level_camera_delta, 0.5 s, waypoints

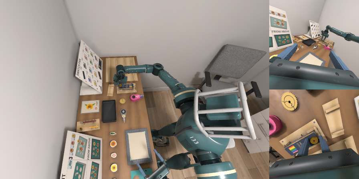R -56 952 671, 0 100 -1, -98 0 18, 34. L 132 818 80, -57 7 82, 82 -9 57, 110. Base. Camera 1004, 6 83 55, 100 -7 0

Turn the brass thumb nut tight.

R500499499500500500466 L500500500 B500500500
